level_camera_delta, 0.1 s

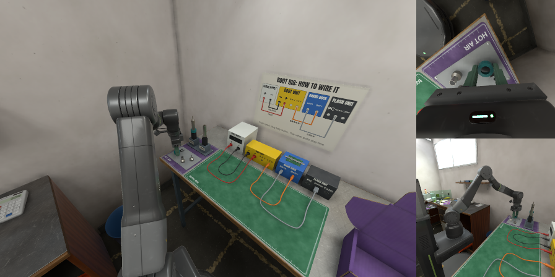R -182 565 693, 0 100 0, -33 0 94, 34. Base. Head -36 34. Camera 587, 0 56 83, 100 0 0

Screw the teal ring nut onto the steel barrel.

R511471503500493500494
